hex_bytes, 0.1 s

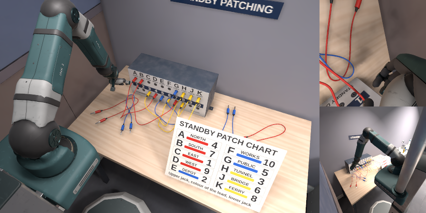R -221 798 854, 66 68 32, -74 49 47, 15, tips 17 26 106, 17 67 107, 6 43 74. Base. Camera 963, -3 76 65, 100 5 0

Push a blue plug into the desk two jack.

8577D0828803891906D9B800800800800800800800800800800800800
